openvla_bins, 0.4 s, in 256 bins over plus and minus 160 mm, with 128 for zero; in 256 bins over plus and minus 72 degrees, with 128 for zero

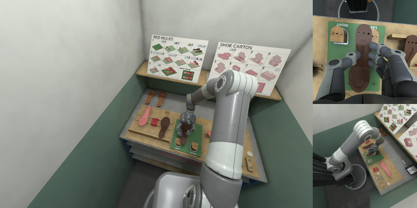R 215 220 912, -12 91 41, -96 -21 18, 21, tips 0 -25 176, 30 20 178, 0 20 178, -30 22 178. Base. Camera 1710, 0 -68 -73

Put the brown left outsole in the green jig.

108 130 139 128 128 128 11 128 128 128 128 128 128 128 128 128 128 128 128 128 128 128
